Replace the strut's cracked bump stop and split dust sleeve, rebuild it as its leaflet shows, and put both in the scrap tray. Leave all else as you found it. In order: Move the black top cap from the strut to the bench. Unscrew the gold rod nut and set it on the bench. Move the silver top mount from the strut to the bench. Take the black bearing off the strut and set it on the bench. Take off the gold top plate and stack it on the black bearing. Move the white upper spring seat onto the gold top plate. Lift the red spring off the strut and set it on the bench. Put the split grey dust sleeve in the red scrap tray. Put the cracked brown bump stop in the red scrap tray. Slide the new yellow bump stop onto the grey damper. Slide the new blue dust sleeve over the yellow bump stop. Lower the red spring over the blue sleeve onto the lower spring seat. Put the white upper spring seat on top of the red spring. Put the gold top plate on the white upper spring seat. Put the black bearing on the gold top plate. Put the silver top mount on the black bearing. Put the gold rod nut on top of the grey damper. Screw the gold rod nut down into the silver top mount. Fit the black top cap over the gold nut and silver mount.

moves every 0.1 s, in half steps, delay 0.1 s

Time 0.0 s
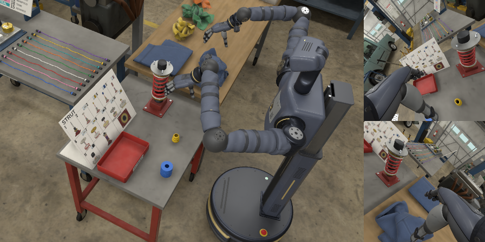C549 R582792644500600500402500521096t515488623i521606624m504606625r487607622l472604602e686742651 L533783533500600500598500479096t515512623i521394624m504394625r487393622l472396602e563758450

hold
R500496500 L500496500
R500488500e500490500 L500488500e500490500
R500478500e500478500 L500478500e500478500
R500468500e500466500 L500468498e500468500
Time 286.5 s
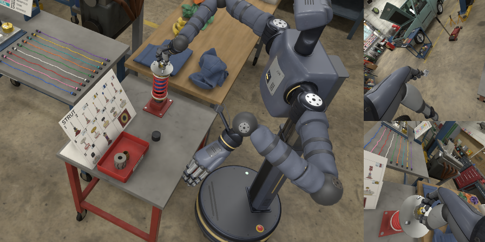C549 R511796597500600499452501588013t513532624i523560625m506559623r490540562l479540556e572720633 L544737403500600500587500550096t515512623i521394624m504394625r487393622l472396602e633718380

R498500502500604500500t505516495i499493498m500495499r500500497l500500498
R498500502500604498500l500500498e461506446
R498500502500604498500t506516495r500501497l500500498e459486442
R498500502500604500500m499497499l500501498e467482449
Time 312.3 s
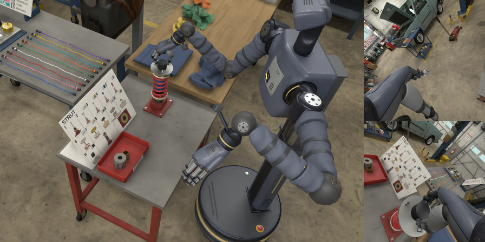C549 R511795597500600499400500491038t515520624i524574626m506573626r489543556l478542551e598794594 L544737403500600500587500550096t515512623i521394624m504394625r487393622l472396602e633718380

Rt500498499i500503499m500502499
Rt500497499i500503499m500503499
Rt501492499i500507499m500507499r500499502l500499501
Rt500487500i500513500m500516499r501497503l501498505
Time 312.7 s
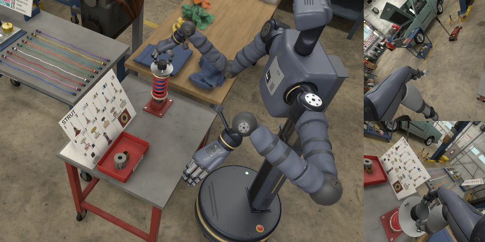C549 R512794597499600499400499491045t515517624i524577625m506576625r489543556l478542551e598794594 L544737403500600500587500550096t515512623i521394624m504394625r487393622l472396602e633718380

Rt500490500i500509500m500512500r500498506l500499504
Rt500495500m500506500r500499504l501498504
Rm500499500l501499504
R500488500m500498500r500500502l501499504
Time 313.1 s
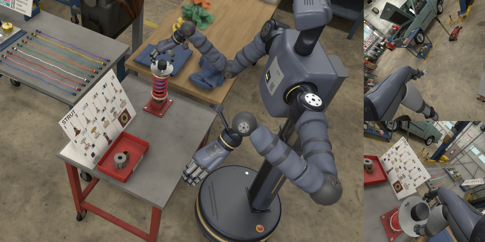C549 R512794597499600499400499491068t515505624i524588625m506589625r490540561l478540555e598794594 L544737403500600500587500550096t515512623i521394624m504394625r487393622l472396602e633718380

R500468500r500500502
R502450502t500501501r500500502
R506442505r500500502l500500501
R515442515500498500500r500500502
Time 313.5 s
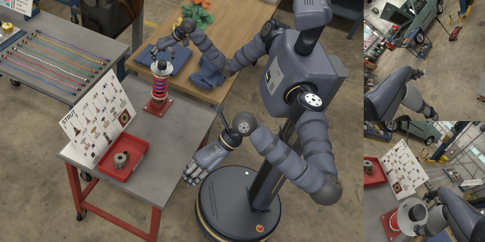C549 R512788597499600500400499491067t515505624i524588625m506587625r490540563l479539559e594792595 L544737403500600500587500550096t515512623i521394624m504394625r487393622l472396602e633718380

R529448529500494500500r500500502
R546456547500492500500
R558458560500490500500
R564458567500488500500e518484560
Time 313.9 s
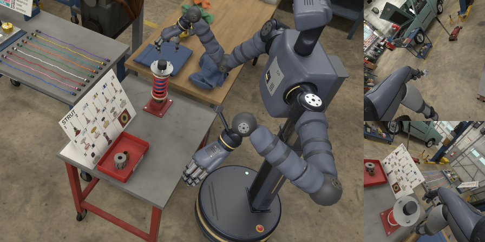C549 R518776603499600500401499488066t515506625i524588625m506587625r490540565l478539559e592788600 L544737403500600500587500550096t515512623i521394624m504394625r487393622l472396602e633718380

R566458567498488498500e536474586
R564460565498490498500e553466600
R562462564500490500500e563460599
R553466553500490500500e558462582
